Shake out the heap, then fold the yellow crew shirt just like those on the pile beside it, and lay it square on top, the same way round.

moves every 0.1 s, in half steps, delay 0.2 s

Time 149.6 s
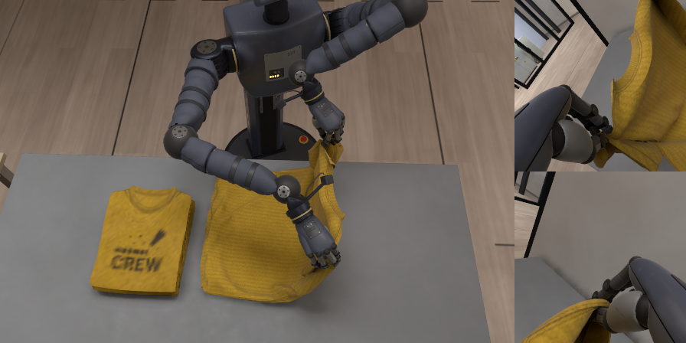C561 R540775338539586467532454417000t516539625i523550625m508549626r488547622l472549609e440744408 L541775427510599490434514574000t512456622i524448626m504444625r488451622l472450609e588695475

R439500489500510500500 L467498489500510500500 B500500524
R439500489500510500500 L465500487500510500500 B500500524
R437500489502510500500 L467500487500510500500 B500500524
R437500489502508500500 L469500488500510500500 B500500524
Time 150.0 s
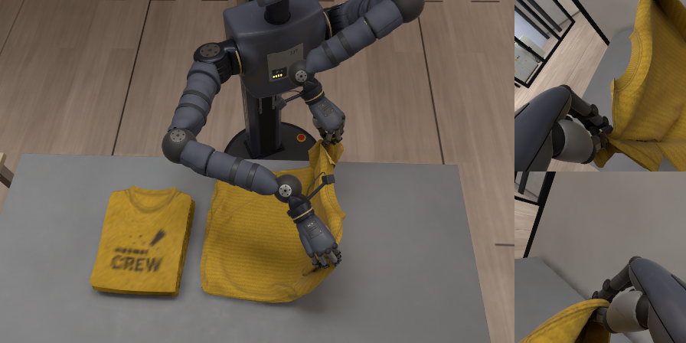C561 R541775338538586467532454417000t516539625i523550625m508549626r488547622l472549609e440744406 L541775428510599490434514574000t512456622i524448626m504444625r488451622l472450609e586695479

R439500489500508500500e456498512 L469498488498510502500 B500500523
R441500490500510500500e458498512 L467498489498510502500 B500500523
R441498490500510500500e460496512 L469500490500508500500 B500500523
R443498490500508500500 L471500490500508500500 B500500522
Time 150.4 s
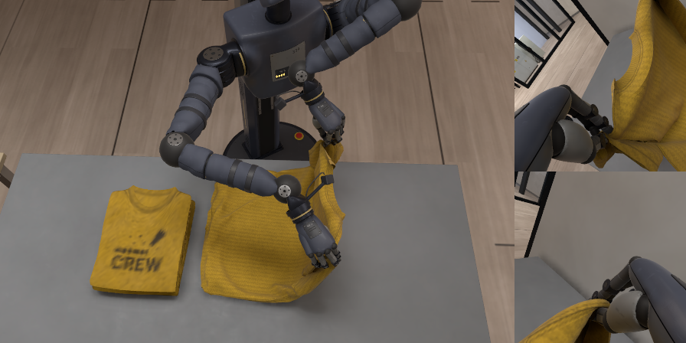C561 R541775338538586467533454417000t516539625i523550625m508549626r488547622l472549609e438745403 L541775427510599490434514574000t512456622i524448626m504444625r488451622l472450609e586696482

R443500490500508502500 L471500490500510500500 B500500522
R443502490500508502500 L469500490500510500500 B500500521
R447500490500508500500 L471500488500508500500 B500500521
R447498488500510500500 L471500490500508500500 B500500520
